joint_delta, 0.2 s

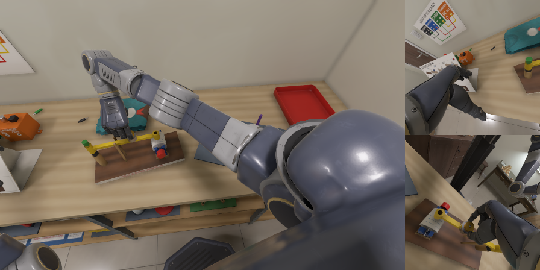R joints -12 83 -43 4 64 -116 -144, 554 -51 172, 2 0 -100, -95 30 -2, 10, tips 8 28 125, 20 62 125, 6 44 70, -10 40 63, -22 40 56. L joints 11 47 -1 94 7 -104 -6, 572 265 259, 0 0 -100, -100 0 0, 96, tips 15 12 123, 21 -106 124, 4 -106 125, -13 -107 122, -28 -104 102. Torso joints 622. Base. Camera 96 -42 675, 49 -34 -80, -57 -82 0

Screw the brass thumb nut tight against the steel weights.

R501499500502500500501490t509510498i497492498m500500500r500500500l500500500 B500500500
